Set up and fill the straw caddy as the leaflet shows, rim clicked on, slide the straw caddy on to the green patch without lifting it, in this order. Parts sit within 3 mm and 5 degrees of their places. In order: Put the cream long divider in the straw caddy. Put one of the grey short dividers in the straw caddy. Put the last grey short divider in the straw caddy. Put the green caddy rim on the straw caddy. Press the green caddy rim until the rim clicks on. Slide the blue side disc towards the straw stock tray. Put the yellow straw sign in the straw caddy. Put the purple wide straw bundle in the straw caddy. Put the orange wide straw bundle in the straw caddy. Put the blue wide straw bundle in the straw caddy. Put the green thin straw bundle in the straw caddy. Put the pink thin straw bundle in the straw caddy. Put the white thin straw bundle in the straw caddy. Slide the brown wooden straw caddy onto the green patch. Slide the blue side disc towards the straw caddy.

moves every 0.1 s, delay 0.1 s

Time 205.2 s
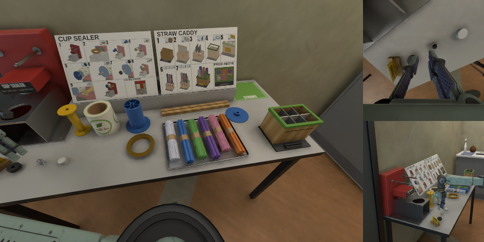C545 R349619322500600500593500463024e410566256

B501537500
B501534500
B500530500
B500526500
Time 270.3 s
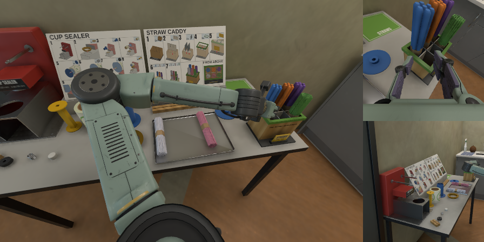C545 R584599358565557550572477434049e454555320

R468509515486488508500e493503497
R467509516486488508500e494499496
R467508516486488508500
R467508516487488508500
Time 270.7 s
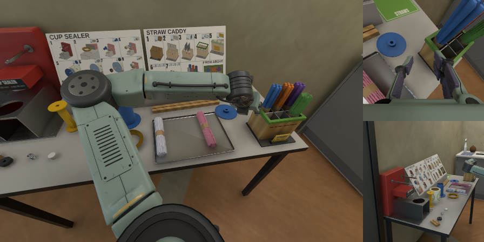C545 R570603364550573546584473452048e451555318

R467508516487487508500
R466508517487487508500
R468508516487488508500e503502503
R467509517487487508500e503510506
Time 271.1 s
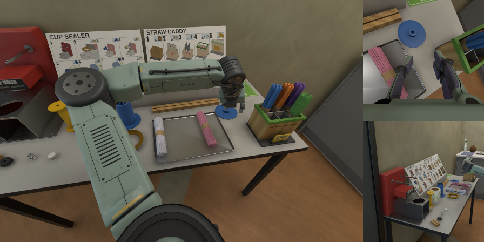C545 R556606370534586538593476472049e450553317

R467509516487487508500
R468508515487488508500
R469508515487488508500
R471510514488488508500
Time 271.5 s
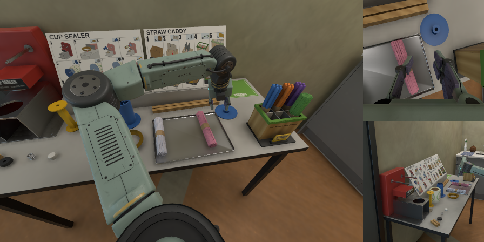C545 R543609377518595526598483493049e452555319

R473512514489489507500
R477515511489490507500e512500507
R481518508489491506500
R488519505491493505500
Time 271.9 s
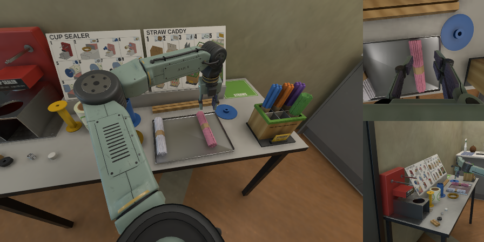C545 R532614382506599511599493511048e456556322

R494519503493495503500
R498513501
hold
hold
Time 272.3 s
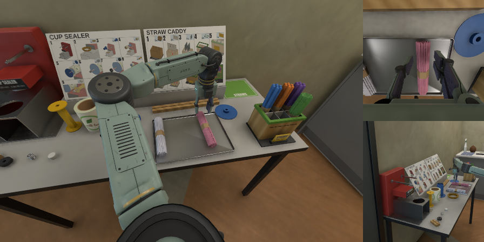C545 R528621384501600500598499519049e459560325

R500500500500500501500
hold
hold
R500509500
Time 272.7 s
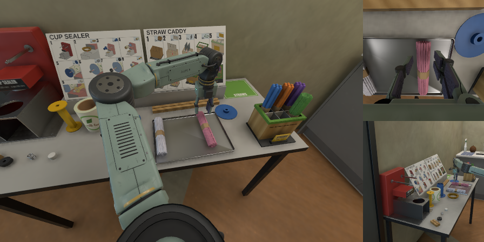C545 R528621384500600500598500519049e460560325

R500518499
R500521499e498508501
R500518499e499506501
R500515500e499506501
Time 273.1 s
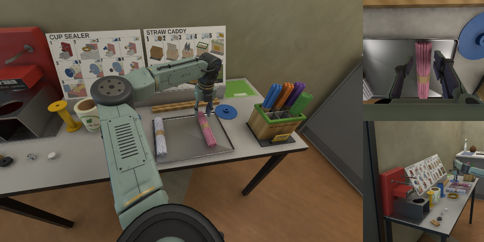C545 R528627384500600500598500519049e459562325

R500514500e499507501
R500509500e500504501
hold
R500500500
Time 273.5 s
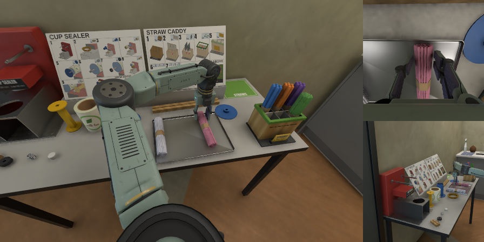C545 R528632384500600500598500519049e459564326

R500500500500500500490
hold
hold
hold
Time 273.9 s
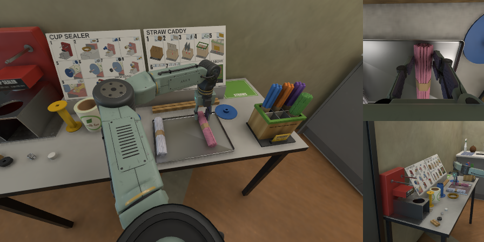C545 R528633384500600500598500519042e459564326

hold
hold
R502487500501501499500
R505473499503502498500
R511459495507504497500e495479492
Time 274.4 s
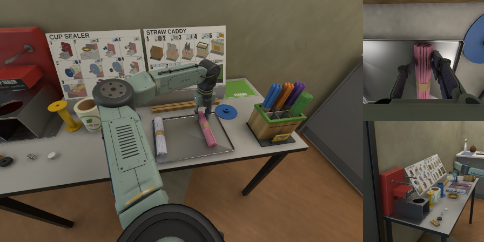C545 R528631384500600501598500519040e459564326

R516454491510505497500e494473489
R522455487514507496500e492474487
R525462484515508495500
R527469483516509494500e487498491
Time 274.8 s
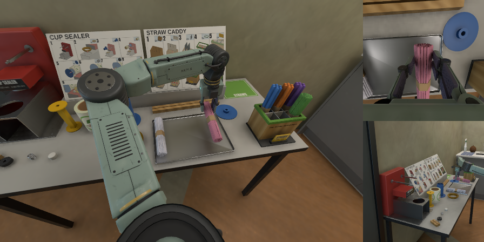C545 R535614380505599514599493511040e456555322

R527473483516509493500e488504494
R527476482516509493500
R527476482516509494500
R527475482517509494500
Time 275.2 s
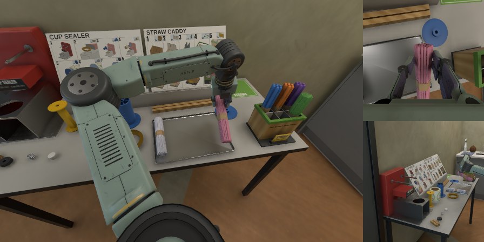C545 R546602373517592536599483496040e452553318

R527475483516508493500
R526475482516508493500
R527475482516509494500e500509504
R527475482517509494500e502511506
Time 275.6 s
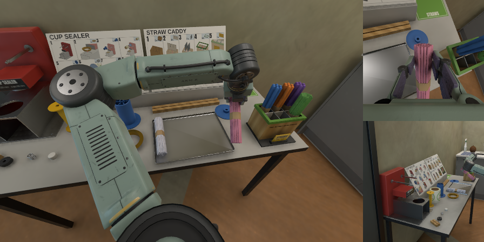C545 R557591366530579553595478479040e450551316

R528475482517509494500e503506505
R527474482517509494500
R527474481517509494500
R527475482516509494500
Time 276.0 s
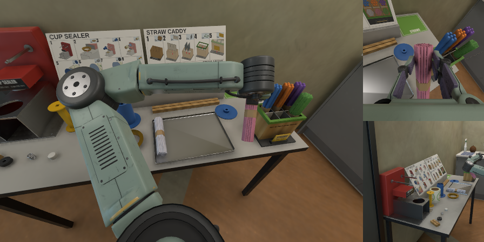C545 R568580358544561566590477462040e452553318

R527476482516509494500
R527475482516509493500
R527476484516509493500
R527477487517509494500
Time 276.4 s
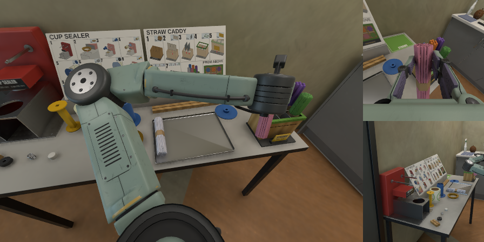C545 R579570351557541572582481446040e455552320

R528480492517509494500
R530483499517509494500
R531487508517509493500
R533493520517509493500
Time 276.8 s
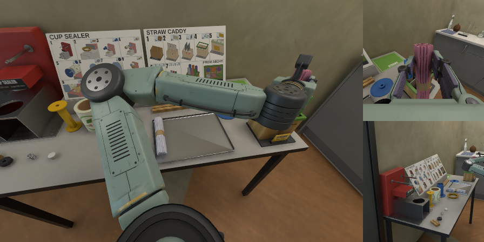C545 R591561347568518571573489433040e461554324

R532499529515508494500
R525506526512506496500
R516511518508504497500
R507509508
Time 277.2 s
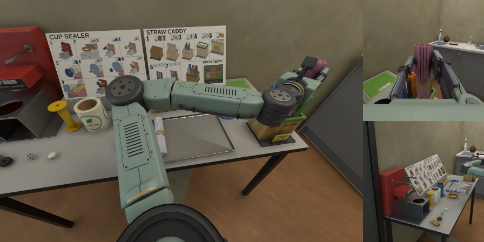C545 R604560356576498565565499424040e468565330

R501504503
hold
R500500501500500500500
R500501501
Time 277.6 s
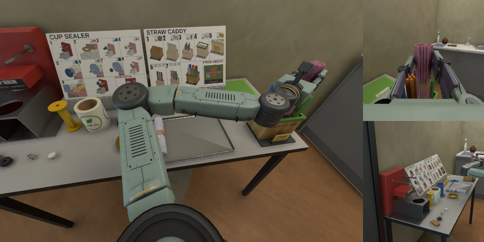C545 R606562358577495563563500422040e469570331

R499505500
R499510500
R499513501
R500513501
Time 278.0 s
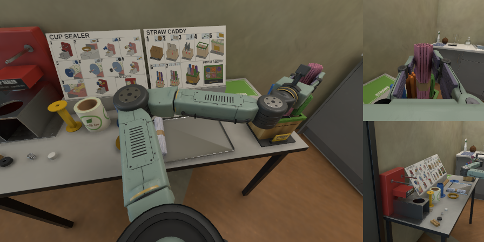C545 R605565359577495563563500422040e468572331

R500517500
R501521500
R501528501500500501500
R502531501
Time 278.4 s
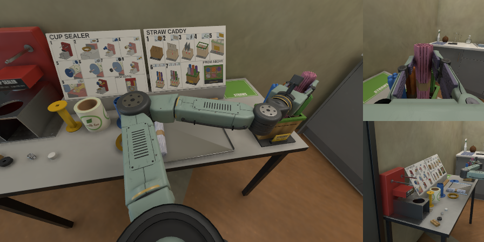C545 R606573359577495563563500422040e469578332

R502533502499500501500
R503534502498500502500
R503532503498500503500
R503529502498500502500
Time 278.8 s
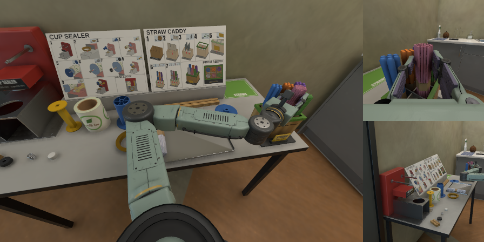C545 R607587359578498563563500422040e469586332

R501522502
R500514500499500501500
R500507500
hold
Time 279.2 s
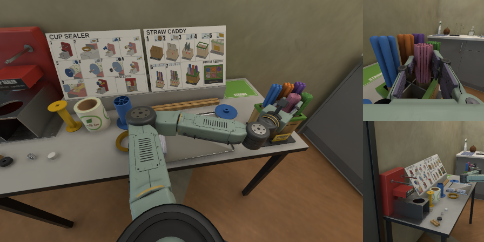C545 R607595360578500563563500422040e470592332

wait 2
R500499500
R500498500
R501498500
hold
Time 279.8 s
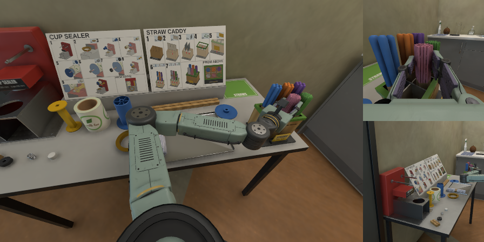C545 R607594360578500563563500422040e470591332

R501501500
R500502500
R500502500
hold
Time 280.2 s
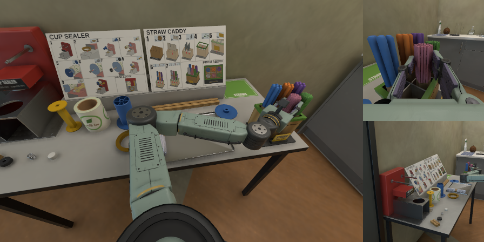C545 R608595360578500563563500422040e470592332

hold
hold
R500501500500500500508
hold
hold
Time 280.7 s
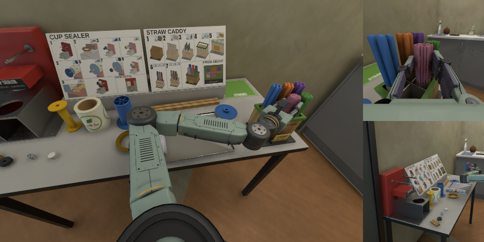C545 R608595360578500563563500422044e470592332

hold
hold
hold
R490498492
R478497485
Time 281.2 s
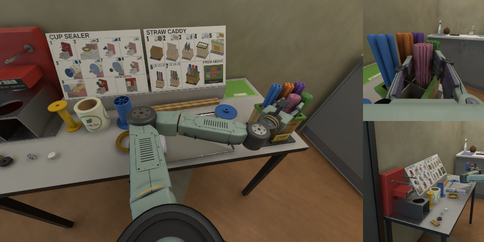C545 R607595360578500563563500422048e470592332

R464498491496498501500
R456500503491495503500
R453503518486492505500
R455505527484491506500
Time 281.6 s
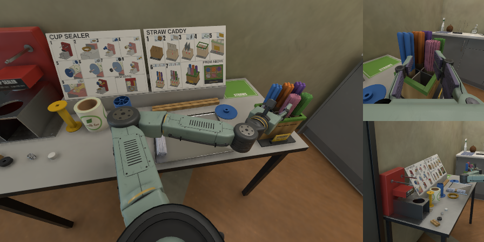C545 R592595358575507566567496425049e458588327

R456507529483491507500
R455507524483491507500
R454507519483491506500
R453507515483491506500
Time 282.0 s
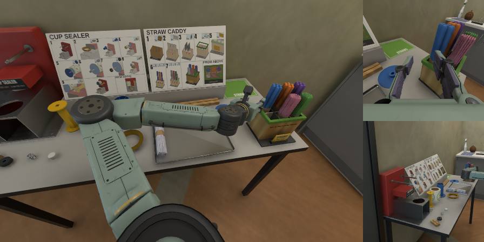C545 R573597369564530571576486437049e446572319

R452507510483491506500
R450507507483490507500e482464470
R449508504483490507500e482478472
R449509502483491507500e481493475
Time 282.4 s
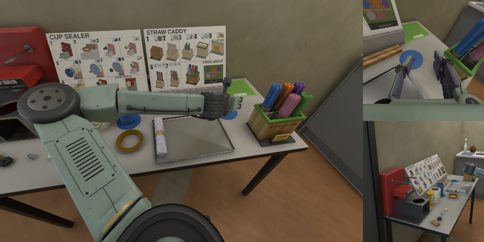C545 R553600373551552569585479452049e437556307

R448509501483491506500e482495475
R449509501483491506500e483504480
R448509501483491507500e486505483
R449509501483491507500e490500485
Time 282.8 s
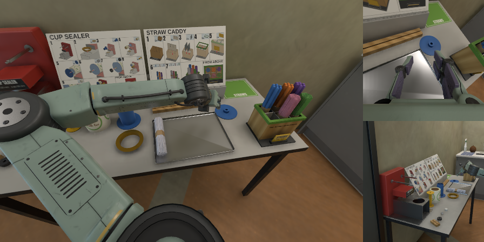C545 R532604373538571560592477469049e429554297

R448508501483491507500e494492485
R448508500482491507500e496492488
R448509501482490507500e497493491
R449509501483490507500e499495495
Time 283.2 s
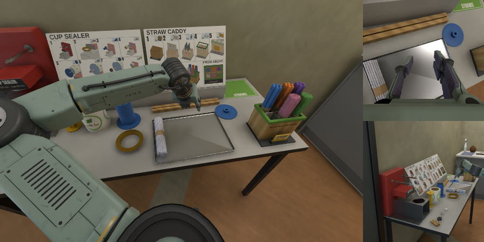C545 R511607373524586544597480486049e425553290

R448509501483491507500
R449509500483491507500e498509503
R455510500484491506500e499512507
R459513500485492506500e503506509
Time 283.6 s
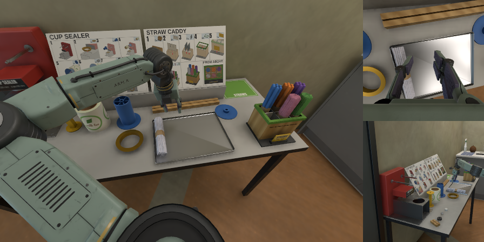C545 R490610373511596525599488503049e424553289

R464516500485492506500
R470518500487493506500
R480520500489494505500
R490520500492496504500
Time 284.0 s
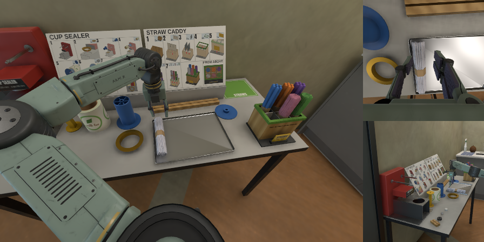C545 R476617373503600506599497515049e425556292

R496513500
R499505500499499501500
hold
hold
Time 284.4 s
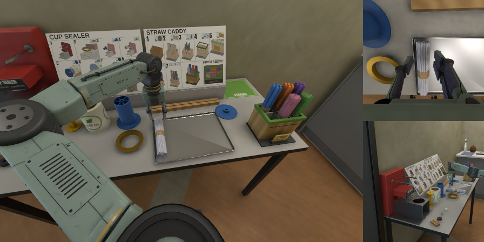C545 R474621373500600500598500518049e427558296

R500509500e500500500
R500518499e500504502
R500522499
R500519499500500500500
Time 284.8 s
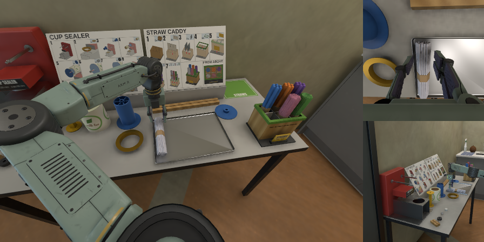C545 R474626373500600500598500518049e427558296

R499516500
R500513500
R500508500
R500503500
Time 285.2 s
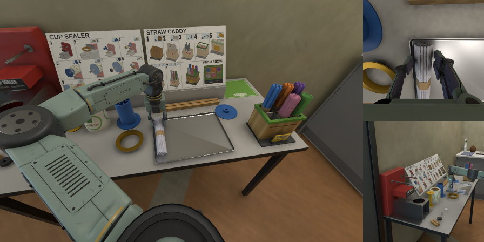C545 R474632373500600500598500518049e426562296

hold
R500500500500500500490
hold
R500500500
hold
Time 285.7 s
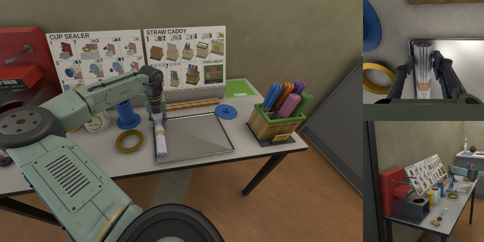C545 R474633373500600500598500518042e426563297

hold
hold
R503487500501500500500e501491498
R508473499503501499500e501485495
R517460496506503498500e500481491
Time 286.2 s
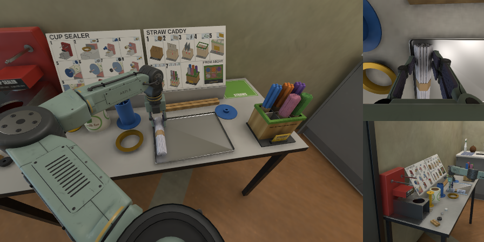C545 R474631373500600501598500518040e426562296

R525456493508504497500e499481488
R533457489510506496500e498482487
R540461486512507495500e497485486
R543467483513507495500e496492488
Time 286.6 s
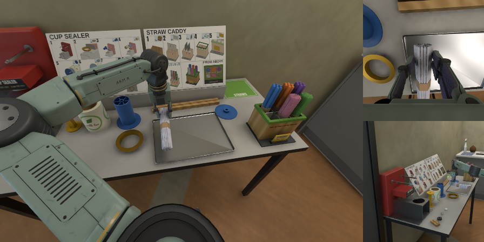C545 R484614370504599512599495512040e426554292

R545470482514507495500e495507495
R546472482514508494500
R547472482514508494500
R548471482514508494500
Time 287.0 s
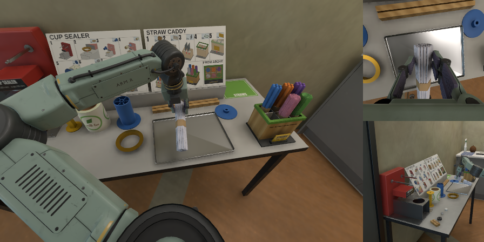C545 R502601363513594531599486500040e424554288

R548471482514508494500e504492502
R548471481514508494500e505490503
R546472482514508494500e508489505
R547472482514508494500e509499515
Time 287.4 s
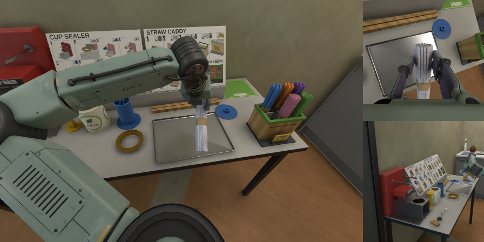C545 R522589355524585547597480485040e426550289

R547472482514508494500e513504523
R546472481514508494500e516498521
R547471481515508494500e519492520
R547472482515508494500e524498528
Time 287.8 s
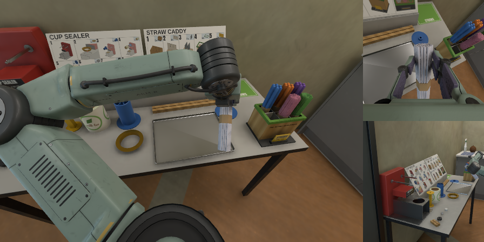C545 R542577347537571560593477470040e431549297

R548473484515508494500e527498530
R547474488516509494500e530502531
R544477493517509494500e529507530
R540484501517509493500e523511525
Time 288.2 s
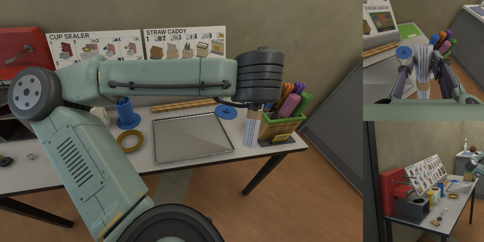C545 R561565341549553569587479455040e443547308

R536491509517509493500
R531495516517509493500
R527498519517509494500
R526500521517509494500
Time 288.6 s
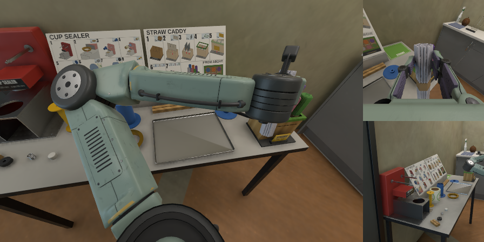C545 R577560343562531572578484440040e451552317

R527501522518510493500
R526501522517509493500
R524503521516508494500
R518507516512506496500
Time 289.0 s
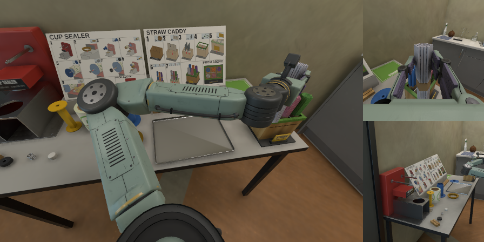C545 R588560352573507568568493427040e455565324

R511512511509504497500
R505509506
R501504503501501500500
hold
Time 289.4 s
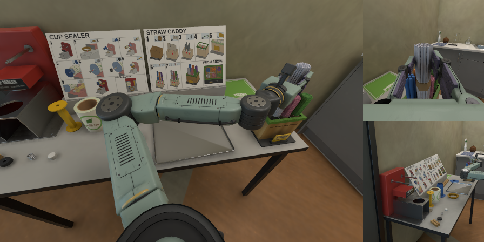C545 R594563356577495563564500423040e457576327

hold
R498505500501500500500
R497509499
R497512499
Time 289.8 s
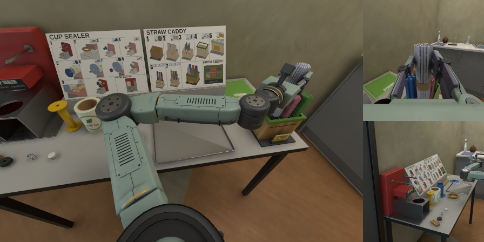C545 R594564357578495563563500422040e457576327

R499513500
R500518501
R501523501
R501527501
